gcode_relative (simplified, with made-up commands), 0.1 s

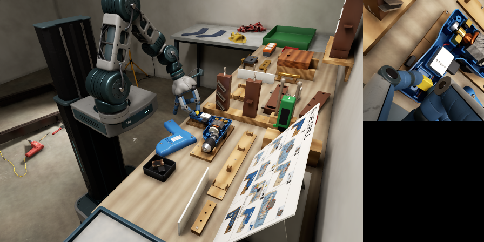R 347 222 66, 49 6 -87, 7 -100 -3, 17, tips 0 -15 157, -24 0 100, 0 21 159, -124 0 138. Base. Camera 884 -538 624, -53 65 -55, 79 61 -3

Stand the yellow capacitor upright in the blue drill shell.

G91 G1 X0.2 Y0.2 Z1.3 A0.0 B0.0 C0.0 S12.0
M100 (thumb) 0.0 -1.9 1.2
